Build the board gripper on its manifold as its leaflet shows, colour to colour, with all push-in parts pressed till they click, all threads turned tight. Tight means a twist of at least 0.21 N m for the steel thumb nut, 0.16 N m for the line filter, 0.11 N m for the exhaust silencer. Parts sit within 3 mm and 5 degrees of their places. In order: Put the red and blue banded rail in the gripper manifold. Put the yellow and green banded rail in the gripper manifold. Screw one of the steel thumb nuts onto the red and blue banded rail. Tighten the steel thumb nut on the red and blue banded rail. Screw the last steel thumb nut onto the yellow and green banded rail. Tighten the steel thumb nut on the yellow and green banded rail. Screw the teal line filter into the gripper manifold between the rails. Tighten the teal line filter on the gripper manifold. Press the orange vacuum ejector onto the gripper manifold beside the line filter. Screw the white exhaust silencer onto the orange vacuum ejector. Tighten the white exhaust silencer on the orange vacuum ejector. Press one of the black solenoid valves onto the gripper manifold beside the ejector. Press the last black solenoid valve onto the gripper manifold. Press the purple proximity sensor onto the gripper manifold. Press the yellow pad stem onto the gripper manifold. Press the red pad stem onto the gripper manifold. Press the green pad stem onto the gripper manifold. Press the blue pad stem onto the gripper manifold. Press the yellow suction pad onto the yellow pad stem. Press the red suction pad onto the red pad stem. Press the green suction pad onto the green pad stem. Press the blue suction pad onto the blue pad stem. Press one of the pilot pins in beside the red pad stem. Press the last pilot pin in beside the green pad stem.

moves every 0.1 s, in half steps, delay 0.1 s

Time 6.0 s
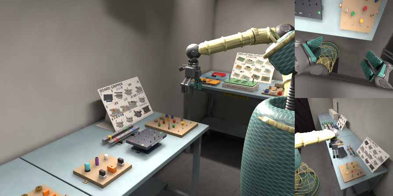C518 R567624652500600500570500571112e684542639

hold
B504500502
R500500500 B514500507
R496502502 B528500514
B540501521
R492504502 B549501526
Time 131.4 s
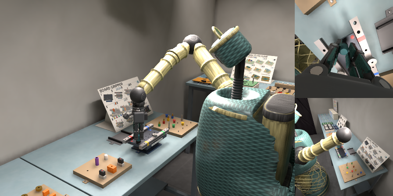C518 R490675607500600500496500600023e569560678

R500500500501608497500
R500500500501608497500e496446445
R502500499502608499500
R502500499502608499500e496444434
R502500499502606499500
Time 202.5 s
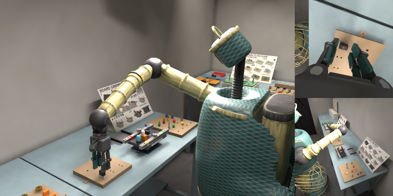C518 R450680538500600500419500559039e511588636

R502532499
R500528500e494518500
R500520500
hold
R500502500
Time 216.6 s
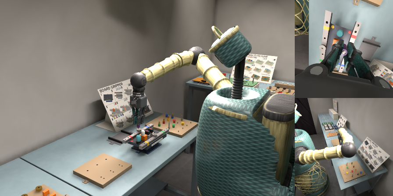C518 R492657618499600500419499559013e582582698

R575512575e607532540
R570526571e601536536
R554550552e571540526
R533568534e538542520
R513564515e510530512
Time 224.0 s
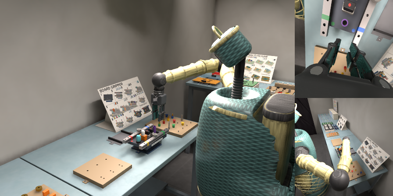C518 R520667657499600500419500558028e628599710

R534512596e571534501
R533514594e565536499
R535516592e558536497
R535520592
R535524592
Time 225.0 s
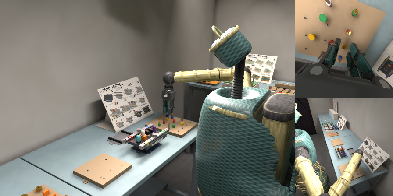C518 R538677705499600499419500559028e658616709

R501504502
hold
hold
R499512498
R499526498
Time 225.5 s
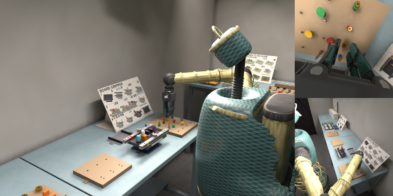C518 R538680706499600500419500559028e659616709

R500538500
R500542500e499516503
R499536498
R499526498
R499512498
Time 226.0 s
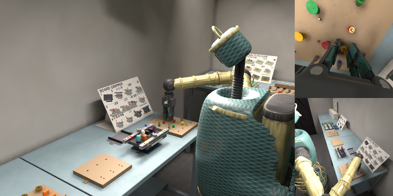C518 R538690707500600500419500559028e658619709

hold
hold
R499500498500500500472
hold
hold
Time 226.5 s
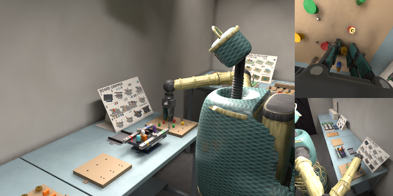C518 R538691706500600500419500559022e658619709

R500498500
hold
hold
hold
R499482498
R499464496
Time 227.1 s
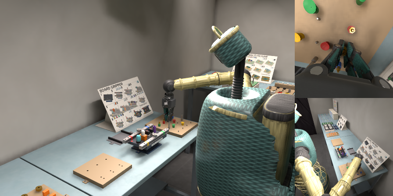C518 R538691707500600500419500559011e658619709

R495448483
R487440466
R478442442
R471446421e462472505
R467456408e452470506
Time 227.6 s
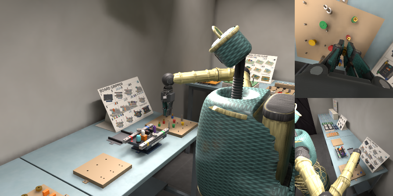C518 R535676697499600500419499559011e656615709

R466464402e443466505
R465470400e440462504
R465474400e438462502
R464476398e431460500
R462480399e424460498
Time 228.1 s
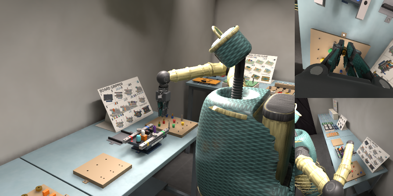C518 R526668671500600501419499559011e641605711

R462484399e421458495
R464486398e418460492
R464488398e412460487
R464490396e407460483
R462492397e406460479
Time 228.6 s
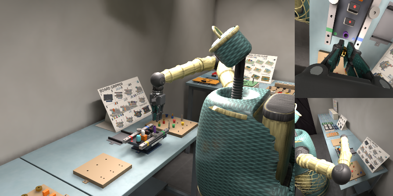C518 R516664643500600501419500559011e619593709

R462494399e404464473
R464496396e400466468
R464500396e399468464
R462504399e398472460
R462508399e399476456
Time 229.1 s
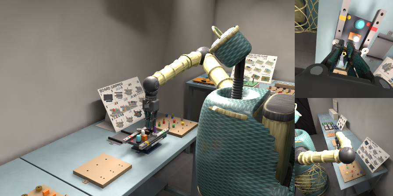C518 R506663615500600501419500559011e591583701

R466518402e399484452
R470526415e413492456
R480530443e439504471
R490530474
R496520493
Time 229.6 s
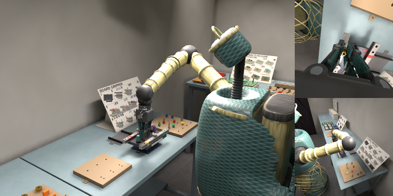C518 R499669594500600501419500559011e567579689

hold
hold
hold
R500500500
R500504500
R499508498
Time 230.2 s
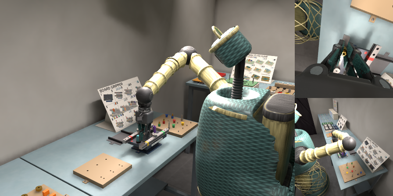C518 R498671594500600500419500559011e565580689

R499508498
R500508500
R500510500
R500510500
R499510498
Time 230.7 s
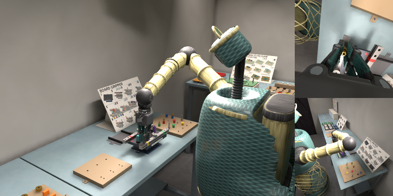C518 R498673594500600500419500559011e564580689

R499510498
R499510498
R499510498
R499510498
R499510498
